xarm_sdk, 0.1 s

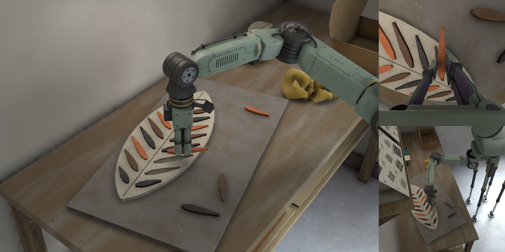R 678 315 75, -2 0 -100, -75 67 1, 18. Base. Camera -6 1050 917, 53 -59 -61, -74 -67 1
arm.set_servo_cartesian([677.7, 314.6, 74.9, 179.5, -0.8, -131.8])
arm.set_gripper_position(131)
base.move(0.0, 0.0, 0.0)

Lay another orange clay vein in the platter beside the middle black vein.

arm.set_servo_cartesian([701.5, 337.5, 70.9, 180.1, 0.1, -123.3])
arm.set_gripper_position(96)
base.move(-0.1, -0.1, 0.0)
